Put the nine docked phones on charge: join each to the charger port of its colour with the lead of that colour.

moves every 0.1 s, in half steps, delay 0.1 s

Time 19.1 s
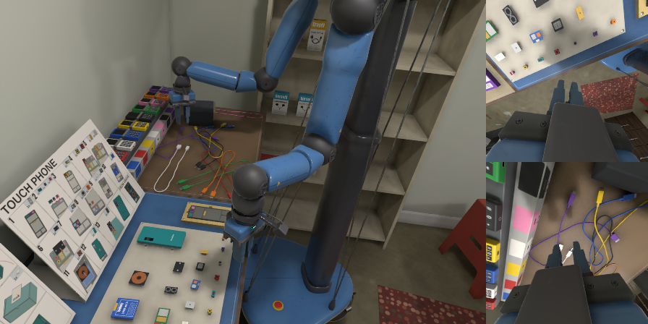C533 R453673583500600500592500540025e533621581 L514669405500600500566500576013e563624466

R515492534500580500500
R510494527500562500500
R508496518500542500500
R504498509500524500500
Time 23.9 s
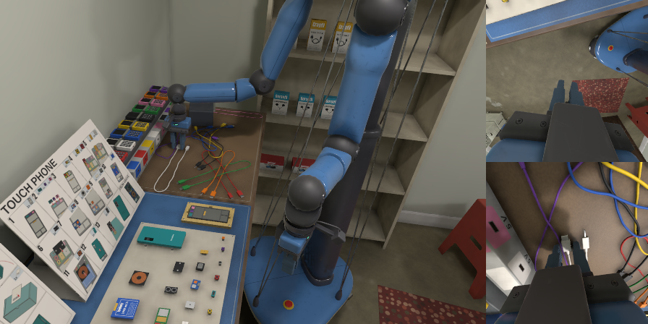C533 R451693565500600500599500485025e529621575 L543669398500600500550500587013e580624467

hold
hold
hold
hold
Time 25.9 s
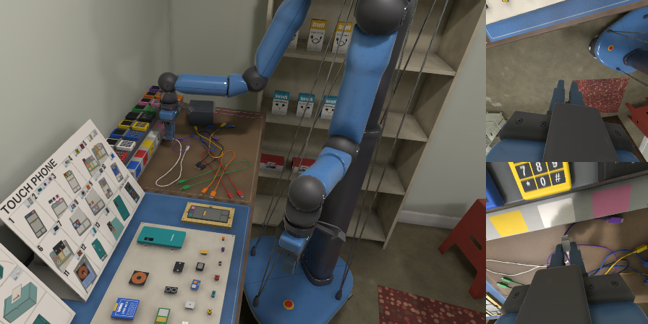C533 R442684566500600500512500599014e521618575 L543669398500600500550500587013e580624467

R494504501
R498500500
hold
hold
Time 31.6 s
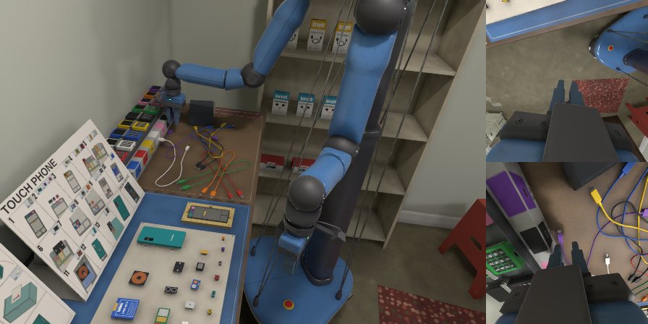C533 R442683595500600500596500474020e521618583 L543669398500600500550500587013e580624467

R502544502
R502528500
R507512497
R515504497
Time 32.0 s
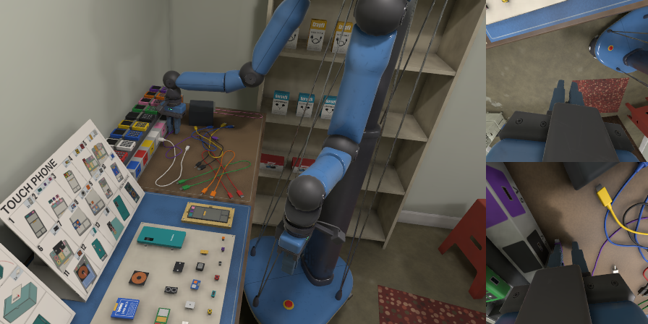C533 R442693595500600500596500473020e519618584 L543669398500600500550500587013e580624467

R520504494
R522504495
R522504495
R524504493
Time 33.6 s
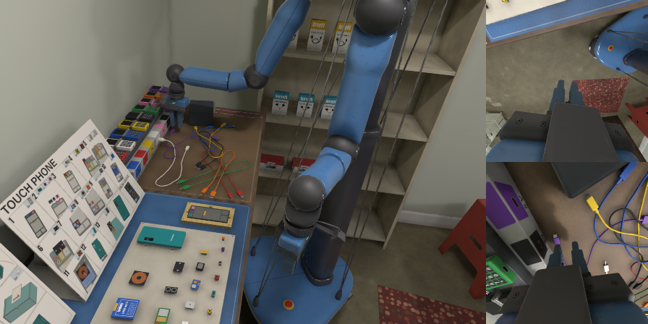C533 R445686596500600500596500473020e524619584 L543669398500600500550500587013e580624467

hold
R491500502501496506497
R483498502503490513500
R479498503503486515500
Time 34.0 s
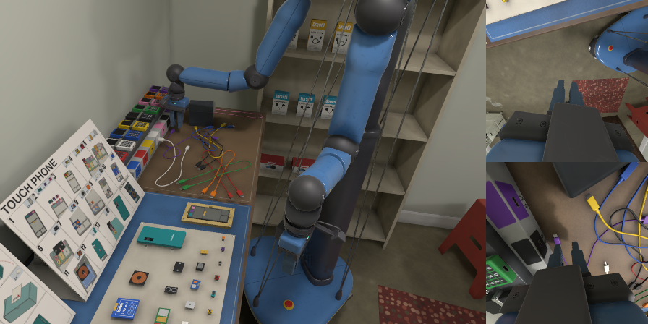C533 R444686596498600501597502474020e524619584 L543669398500600500550500587013e580624467

R479500503502486517500
R485510503503490513500
R493520503
R498526502
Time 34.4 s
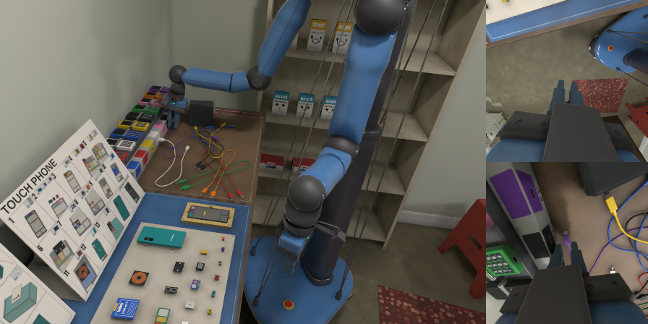C533 R440687597487599502598513483017e526620583 L543669398500600500550500587013e580624467

R500528500
R500524500
R500516500
R500508500
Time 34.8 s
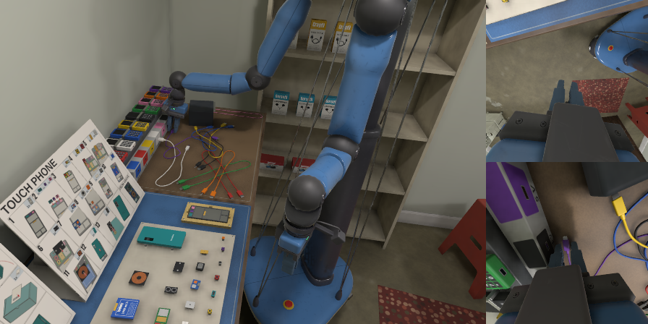C533 R440693597487599503598514484017e525620583 L543669398500600500550500587013e580624467

hold
hold
R500498500500500500482
hold
hold
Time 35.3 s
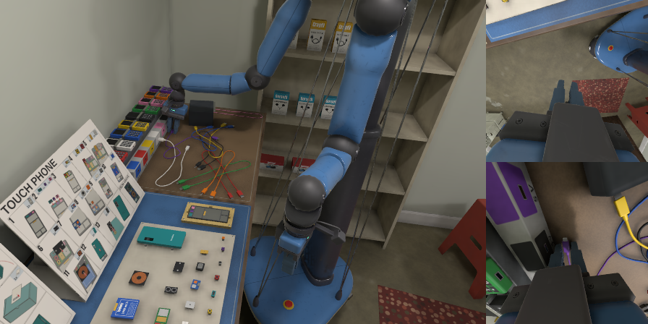C533 R440694597487599503598514484017e525620583 L543669398500600500550500587013e580624467

hold
hold
hold
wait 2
R502480500500498500500
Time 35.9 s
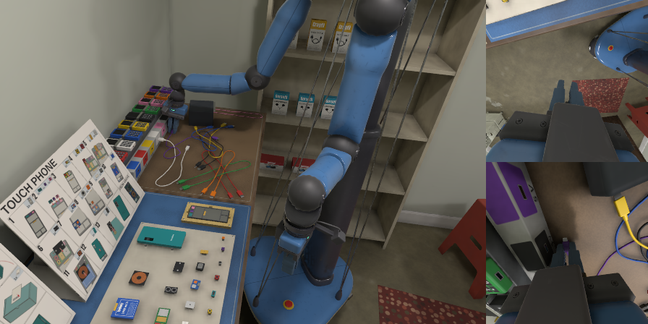C533 R440694597487599503598514484011e525620583 L543669398500600500550500587013e580624467

R505456505498496498500
R517434522498490491500
R531420542499480485500
R545422562500470482500
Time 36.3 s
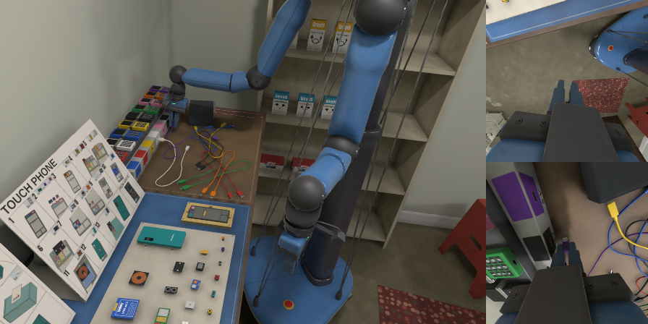C533 R441685599489599501599511488011e526620584 L543669398500600500550500587013e580624467

R552436577500464484500
R556462587500460490500
R558484589501458494500
R559494591500456498500
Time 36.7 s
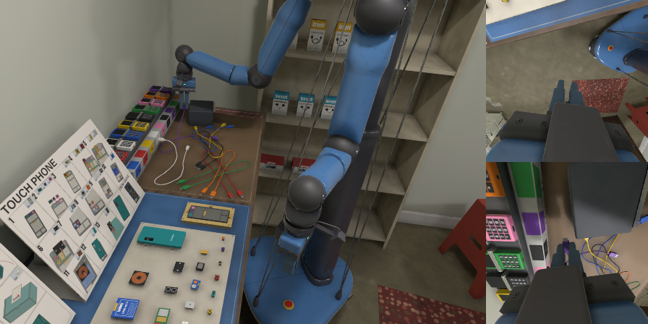C533 R452671615499600500599501514011e528620588 L543669398500600500550500587013e580624467

R557496591500456500500
R553498592502454498500
R543500592502448498500
R503502587500434500500
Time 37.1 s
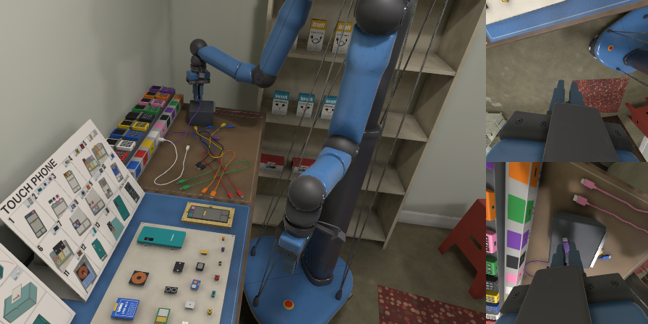C533 R465670635500600500588500547011e532621593 L543669398500600500550500587013e580624467

R458504579502420500500
R427504568502416500500
R414506554502420500500
R415508540502432500500
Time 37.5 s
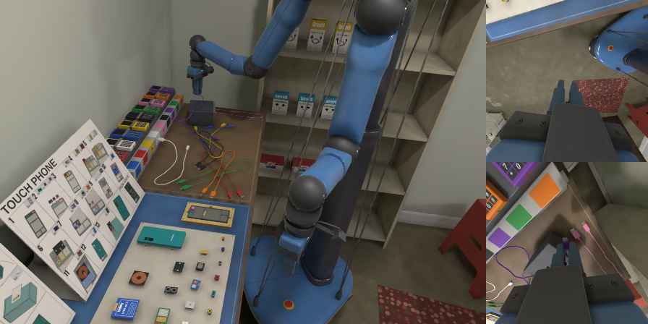C533 R459671653500600499549501587011e522615604 L543669398500600500550500587013e580624467

R426508528502450500500
R445508518502472502500
R463508508500490502500
R479506501
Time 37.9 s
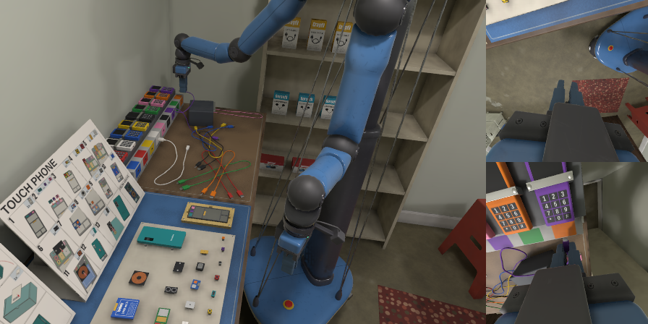C533 R442673660500600500512500599011e507603614 L543669398500600500550500587013e580624467

R490502500
R496502499
hold
hold
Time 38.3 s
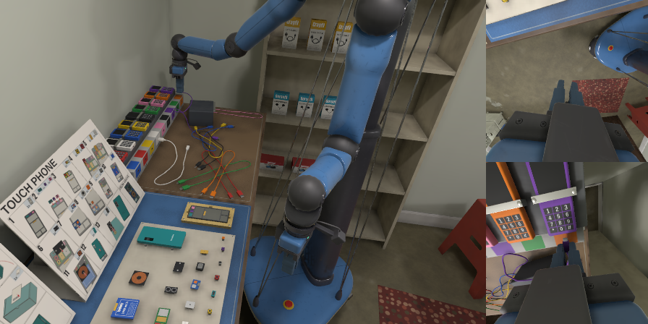C533 R439674660500600500512500599011e503600615 L543669398500600500550500587013e580624467

hold
R494498501
R487498501
R485498501
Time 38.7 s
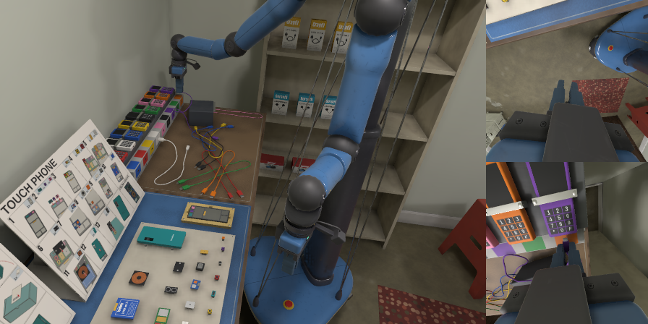C533 R438674660500600500512500599011e503599615 L543669398500600500550500587013e580624467

R487500501
R489500502
R487500501
R483502502502498502500
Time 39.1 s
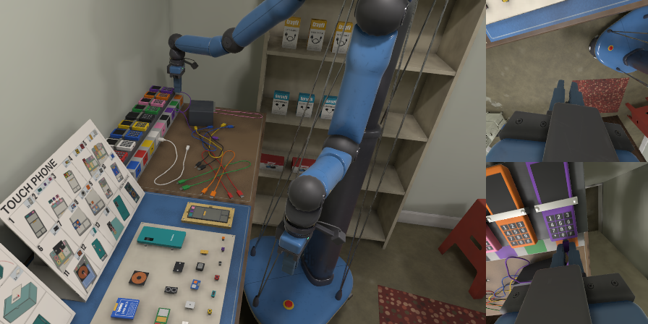C533 R437674661500600500512500599011e500596617 L543669398500600500550500587013e580624467

R477502503501498504500
R472502504
R472502504503500507500
R472502504
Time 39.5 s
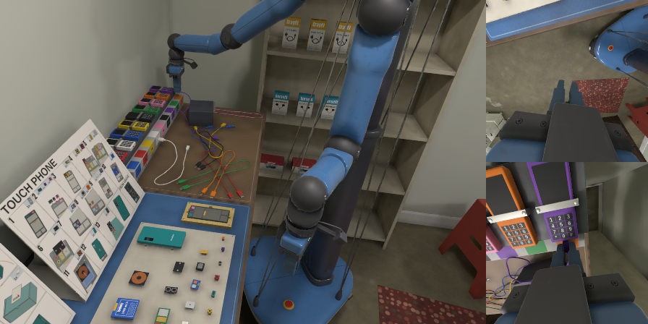C533 R436674661501600499511501599011e498593618 L544669398500600500550500587013e580624467

R474502504
R483502504501500504500
R489500504
R494502501502500502500
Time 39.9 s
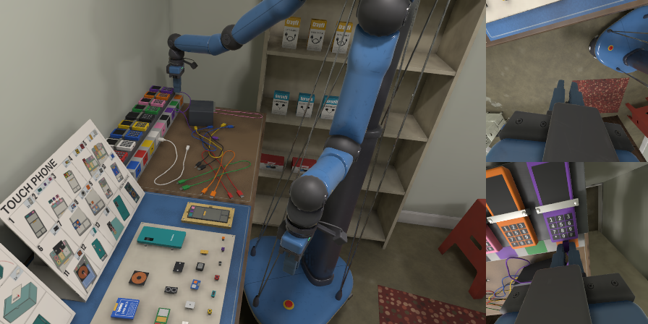C533 R436674661501600500511500599011e498594618 L544669398500600500550500587013e580624467

R496502501
R496502501
hold
hold
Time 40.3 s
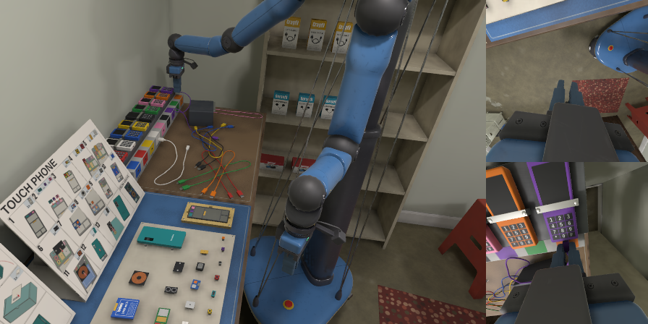C533 R436674661500600500511500599011e499596617 L543669398500600500550500587013e580624467

R484502500
R473502502501500504500
R468502505
R464500506500500508500
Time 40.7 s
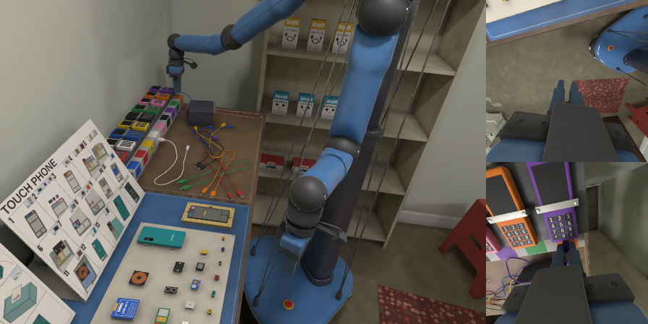C533 R436674661501600500512500599011e498594618 L544669398500600500550500587013e580624467

hold
R472500506
R485500503503500505500
R496500501503500503500
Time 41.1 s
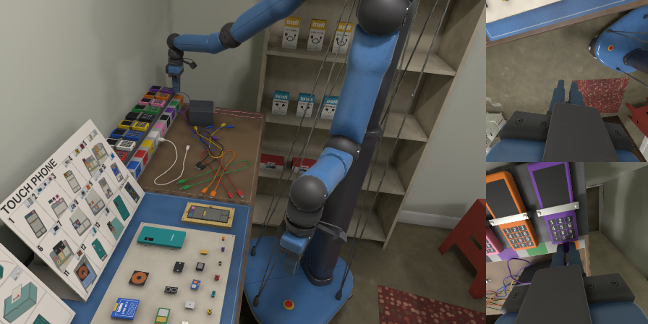C533 R435674661501600499512501599011e497592618 L544669398500600500550500587013e580624467

R502500500
R502500498
R502500498
hold
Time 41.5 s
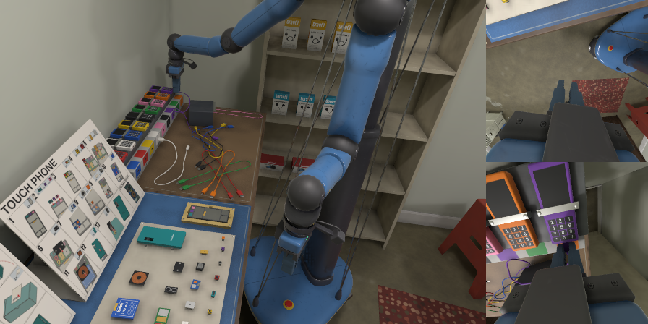C533 R435674661500600500512500599011e499596616 L543669398500600500550500587013e580624467

hold
hold
R502500498500500500510
hold
hold
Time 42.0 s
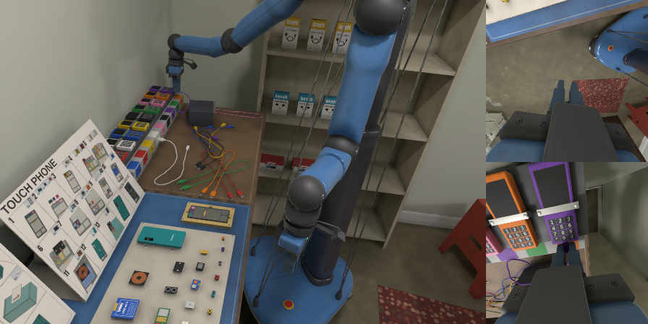C533 R435674661499600500512500599011e500596616 L543669398500600500550500587013e580624467

hold
R504496501
R511482496
R520470484500506500500
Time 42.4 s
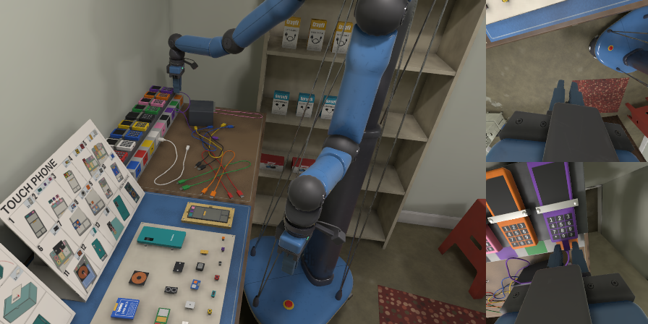C533 R436673661499600500512500599021e500597616 L543669398500600500550500587013e580624467

R526478450498524498500
R527492416498542498500
R529498390500554500500
R530502378500560500500
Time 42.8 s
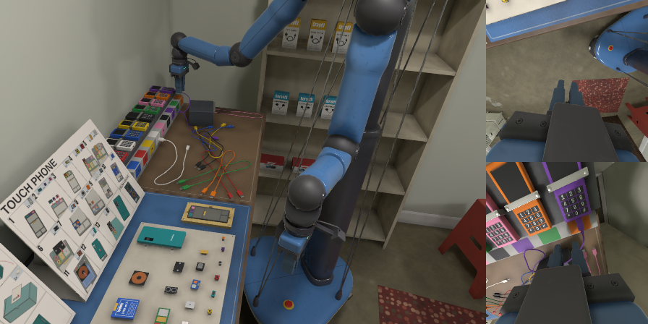C533 R442669648500600500534500594021e508607608 L543669398500600500550500587013e580624467

R531504374500564500500
R531504374498564500500
R531504374498564500500
R530504376498564500500
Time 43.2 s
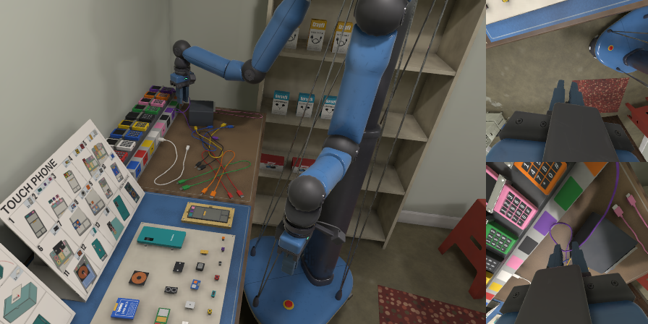C533 R448670620500600501573500568021e521617592 L543669398500600500550500587013e580624467

R528504375498564500500
R529504373498564500500
R530508376498564500500
R529514380498562500500
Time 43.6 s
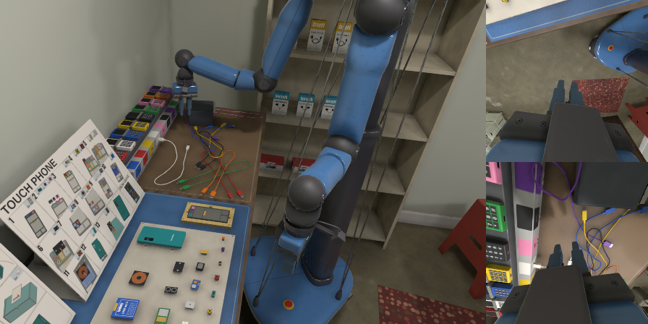C533 R455671592500600500597500525021e532622582 L543669398500600500550500587013e580624467

R526532395498554500500
R519546416498544500500
R513544443500530500500
R507532469500516500500
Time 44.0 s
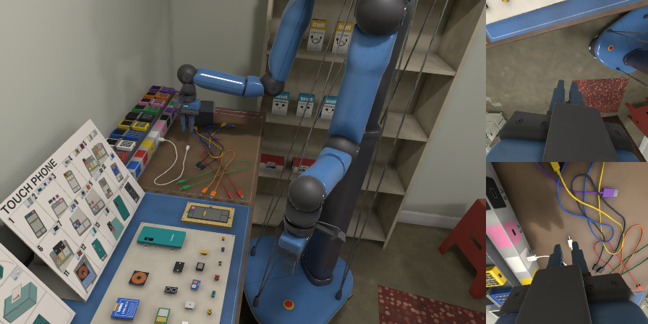C533 R460678571500600501599500488021e539623578 L543669398500600500550500587013e580624467

R504518484
R502508492498502500500
hold
hold
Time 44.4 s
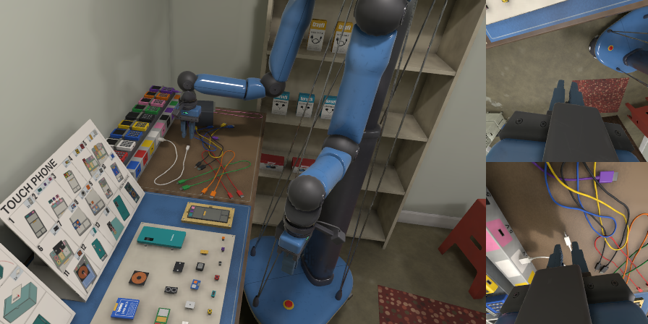C533 R460682568500600500598500483021e540623577 L543669398500600500550500587013e580624467

hold
R499516494500492500500
R499534485500486500500
R500546484500484500500
R499550485500484502500
